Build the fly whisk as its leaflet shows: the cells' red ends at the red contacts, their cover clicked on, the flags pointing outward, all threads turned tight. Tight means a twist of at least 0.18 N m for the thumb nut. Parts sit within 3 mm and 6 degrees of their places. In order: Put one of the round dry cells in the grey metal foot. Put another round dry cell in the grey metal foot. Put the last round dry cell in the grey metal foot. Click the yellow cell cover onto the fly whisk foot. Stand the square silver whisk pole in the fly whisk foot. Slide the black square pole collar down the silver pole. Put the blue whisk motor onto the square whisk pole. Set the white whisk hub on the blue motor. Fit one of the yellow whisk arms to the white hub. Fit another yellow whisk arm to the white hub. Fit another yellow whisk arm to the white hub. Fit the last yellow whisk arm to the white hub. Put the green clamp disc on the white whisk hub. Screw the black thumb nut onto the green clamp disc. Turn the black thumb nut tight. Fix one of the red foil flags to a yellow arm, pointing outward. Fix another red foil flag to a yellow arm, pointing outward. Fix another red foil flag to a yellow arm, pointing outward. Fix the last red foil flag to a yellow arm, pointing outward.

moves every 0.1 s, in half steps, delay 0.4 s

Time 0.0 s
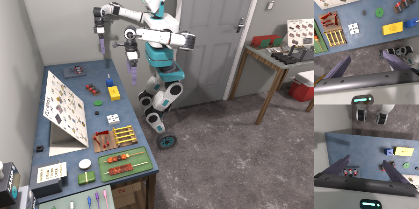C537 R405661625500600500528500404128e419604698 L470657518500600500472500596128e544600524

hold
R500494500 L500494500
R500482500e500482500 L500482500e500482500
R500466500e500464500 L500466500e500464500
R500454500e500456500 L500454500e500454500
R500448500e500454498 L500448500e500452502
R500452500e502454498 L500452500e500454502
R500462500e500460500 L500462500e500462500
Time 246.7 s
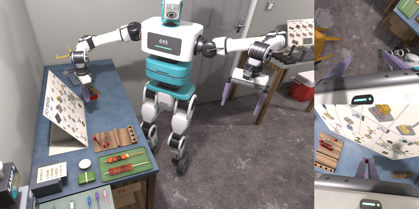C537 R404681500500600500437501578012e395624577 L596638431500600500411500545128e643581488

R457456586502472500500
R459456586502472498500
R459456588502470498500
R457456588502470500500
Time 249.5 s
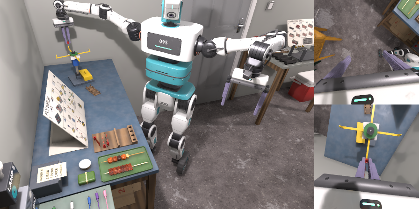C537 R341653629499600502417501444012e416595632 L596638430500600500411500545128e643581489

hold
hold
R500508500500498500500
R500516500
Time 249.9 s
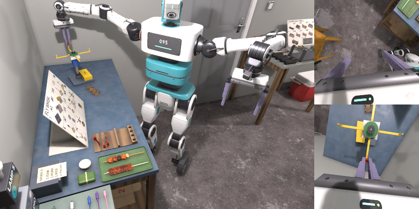C537 R341653629499600503417501444012e416595632 L596638431500600500411500545128e643581489

R500518500502498502500
R498516502
R500516502500500500500
R500520500
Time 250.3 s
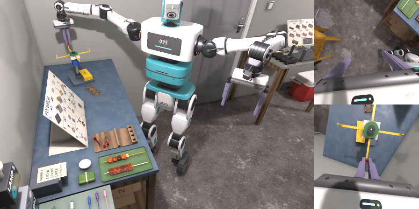C537 R341655629499600503418501443012e416595632 L596638431500600500411500545128e643581489

R501522496
R501520492
R499514496
hold
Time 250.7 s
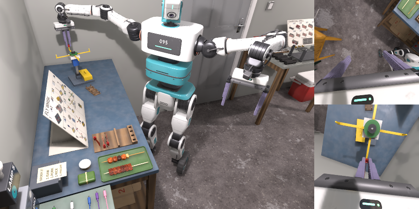C537 R340658630497600504418500443012e417595633 L596638431500600500411500545128e643581488

hold
hold
R500502498500500500509
hold
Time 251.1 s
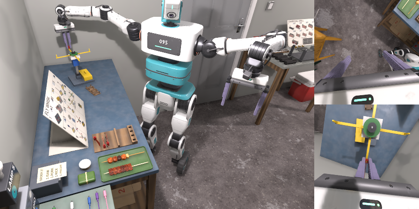C537 R341661630498600503418500443012e417596633 L596638431500600500411500545128e643581489

hold
hold
hold
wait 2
R500476502e498504500
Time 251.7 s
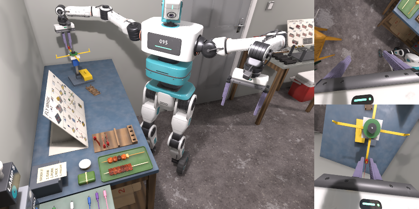C537 R341661629498600503418500443021e417596633 L596638431500600500411500545128e643581489

R502454498
R507448485500506500500
R513452470500516500500
R525466445500528500500
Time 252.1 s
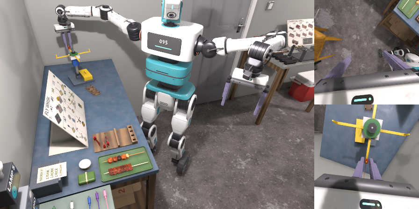C537 R341660629498600503418500443021e417596633 L596638431500600500411500545128e643581489

R535482425500536498500
R541492410498544498500
R545498402498548500500
R547502400498550500500
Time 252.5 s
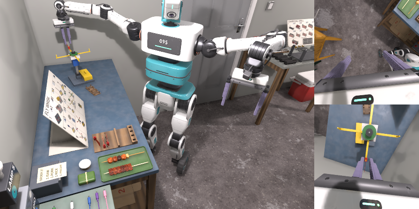C537 R343649624498600503413500450021e418593634 L596638431500600500411500545128e643581488

R547502398498550500500e489508492
R546504396498550500500
R543508398496550499500
R545516400496548499500
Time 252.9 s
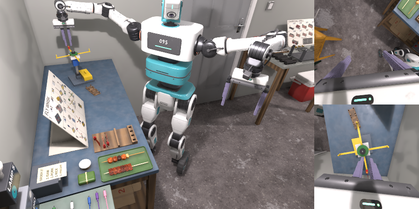C537 R351648607499600504403500477021e420592635 L596638431500600500411500545128e643581488

R545524402498548500500
R545530402498548498500
R542534404498548500500
R542536406498548500500
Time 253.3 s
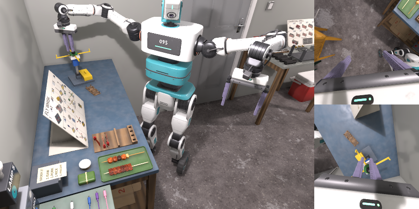C537 R363649582500600503402499520021e416594631 L596638431500600500411500545128e643581489

R542534404498548500500
R542536404498548500500
R542536406498548500500
R544536406498548500500
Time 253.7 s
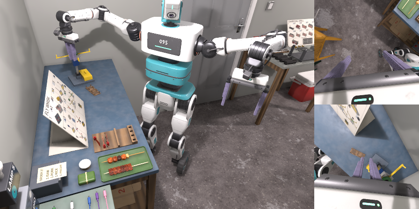C537 R372655563501600503413499549021e410596625 L596638431500600500411500545128e643581489

R542534406498546502500
R542534406500546502500
R542536404500548500500e476546411
R542536404500548500500
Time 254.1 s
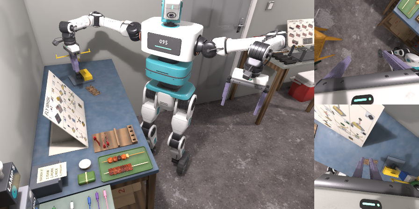C537 R383664540502600501440500580021e399606609 L596638431500600500411500545128e643581489

R542534406498548502500
R544534406498546502500
R542534406498546500500
R542536406500548500500
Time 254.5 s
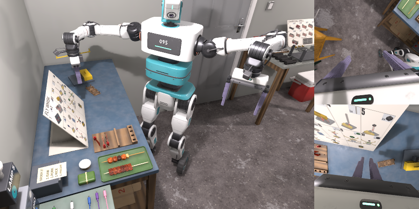C537 R392672518502600501471499596021e394617589 L596638431500600500411500545128e643581489

R542536406500548502500
R542534406500546502500
R542534406498546502500
R542536406498546502500
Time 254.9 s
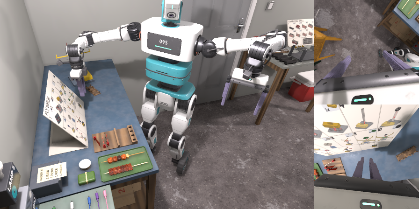C537 R401679500502600500502500600021e395624574 L596638431500600500411500545128e643581489

R542536406498546502500
R542534408498546500500
R539536411500544500500
R533540422500538502500
